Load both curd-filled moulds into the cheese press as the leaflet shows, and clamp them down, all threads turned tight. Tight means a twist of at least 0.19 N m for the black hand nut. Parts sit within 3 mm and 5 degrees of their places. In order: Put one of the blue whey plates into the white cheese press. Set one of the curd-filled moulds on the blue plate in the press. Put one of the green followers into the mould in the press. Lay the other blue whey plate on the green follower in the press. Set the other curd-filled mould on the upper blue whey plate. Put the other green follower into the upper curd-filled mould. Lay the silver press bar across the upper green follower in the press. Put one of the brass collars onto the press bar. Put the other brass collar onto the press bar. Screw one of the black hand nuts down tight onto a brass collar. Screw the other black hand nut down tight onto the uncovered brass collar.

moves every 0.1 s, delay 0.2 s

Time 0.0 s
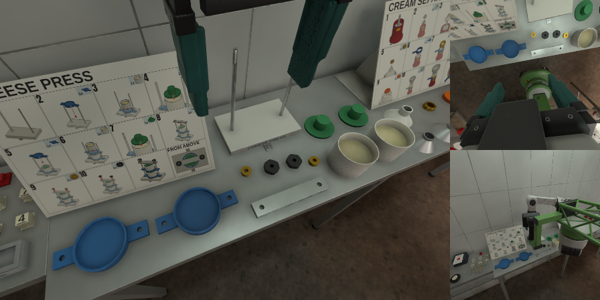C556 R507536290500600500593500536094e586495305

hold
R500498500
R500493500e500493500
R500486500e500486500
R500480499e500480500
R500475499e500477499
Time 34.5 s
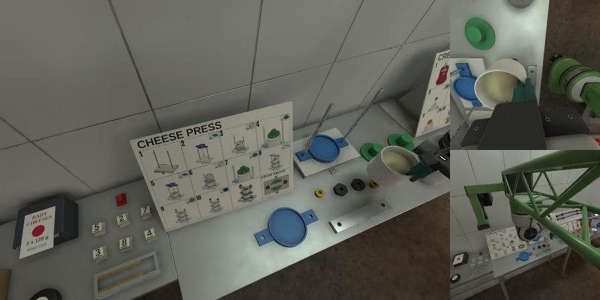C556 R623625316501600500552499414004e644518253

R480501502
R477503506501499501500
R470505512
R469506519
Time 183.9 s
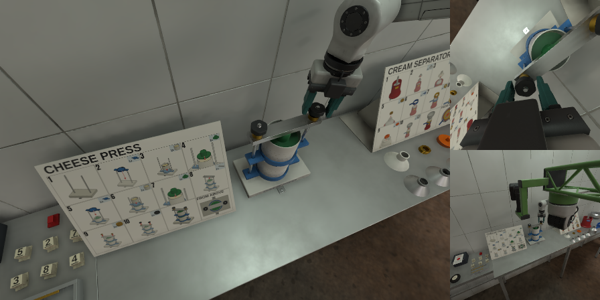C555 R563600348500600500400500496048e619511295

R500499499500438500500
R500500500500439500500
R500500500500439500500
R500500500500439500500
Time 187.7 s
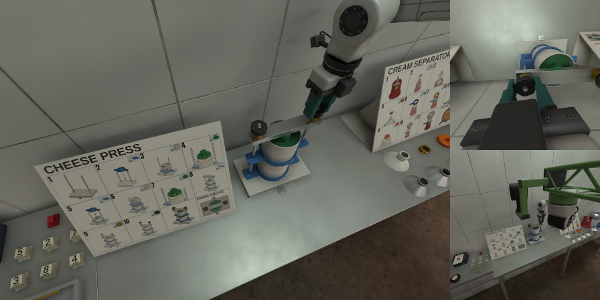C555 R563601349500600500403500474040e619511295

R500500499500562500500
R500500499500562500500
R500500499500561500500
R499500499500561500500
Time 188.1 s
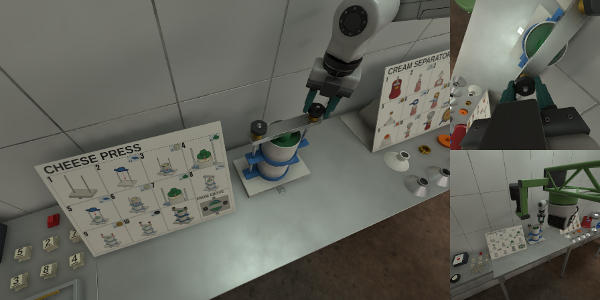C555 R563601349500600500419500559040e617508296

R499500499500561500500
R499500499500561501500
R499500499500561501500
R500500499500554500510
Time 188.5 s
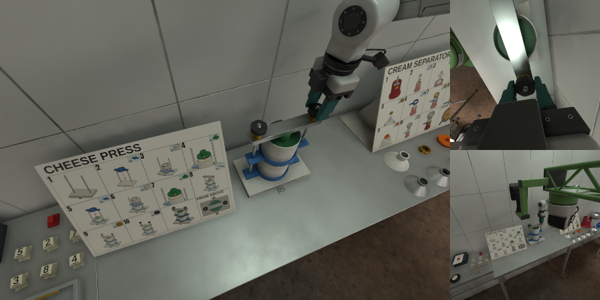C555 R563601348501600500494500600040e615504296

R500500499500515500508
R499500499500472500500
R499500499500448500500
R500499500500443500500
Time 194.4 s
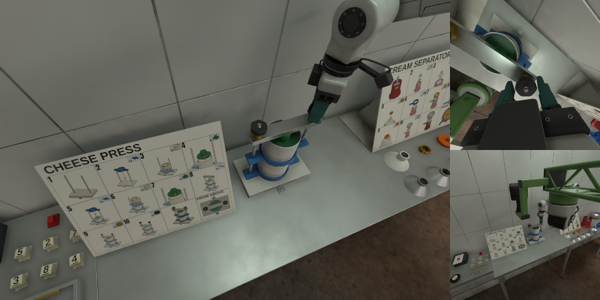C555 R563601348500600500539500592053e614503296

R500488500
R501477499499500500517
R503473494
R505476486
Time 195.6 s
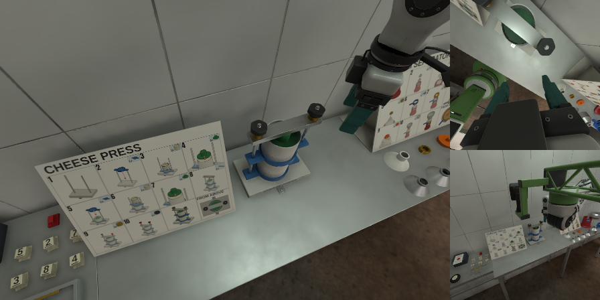C555 R571584328500600500539500592070e629493278

hold
hold
hold
hold
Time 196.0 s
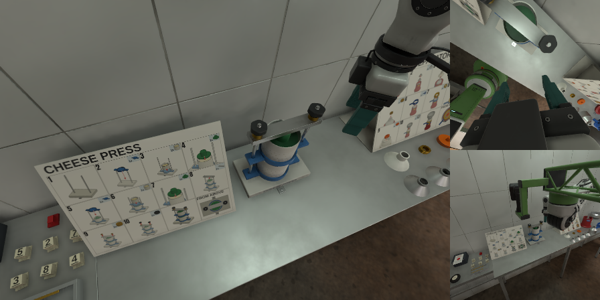C555 R571583327500600499539500592070e629493278

hold
hold
hold
hold
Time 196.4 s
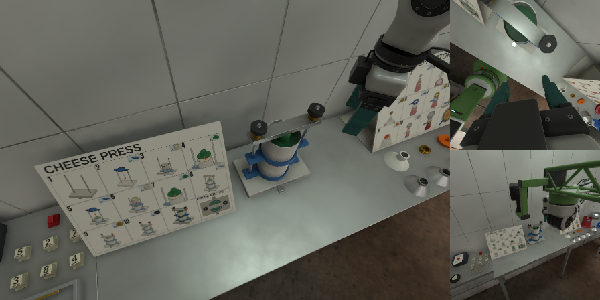C555 R571583327500600499539501592070e629493278

done
